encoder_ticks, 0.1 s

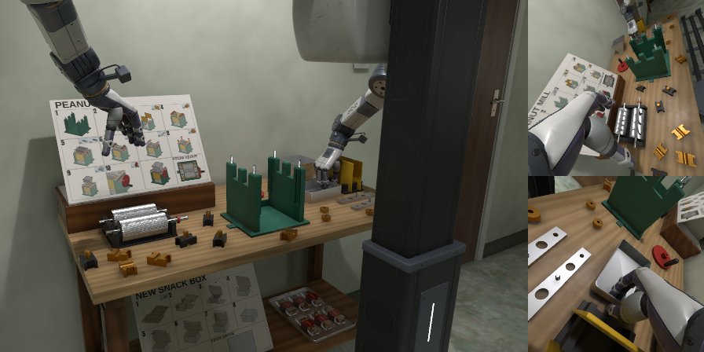R joints 41 23 -38 19 77 -68 -120, 522 -356 802, 1 -17 -98, -7 98 -17, 9, tips 15 35 125, 23 59 126, 6 59 125, -10 40 66, -22 39 60. L joints 70 88 -103 106 117 -33 -61, 408 390 1049, 0 0 -100, -57 82 0, 96, tips 15 12 123, 21 -106 124, 4 -106 125, -13 -107 122, -28 -104 102. Torso joints 925. Base. Camera -586 644 1261, 81 -52 -28, -54 -84 1
2517,2314,1621,2262,2927,1272,679,9,15,35,125,23,59,126,6,59,125,-10,40,66,-22,39,60,2849,3048,879,3254,3378,1672,1350,96,15,12,123,21,-106,124,4,-106,125,-13,-107,122,-28,-104,102,925,0,0,2048

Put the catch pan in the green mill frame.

2517,2314,1621,2262,2927,1272,679,0,15,40,125,23,53,126,6,54,125,-10,41,66,-21,39,60,2849,3048,879,3255,3377,1672,1351,96,15,12,123,21,-106,124,4,-106,125,-13,-107,122,-28,-104,102,925,0,0,2048
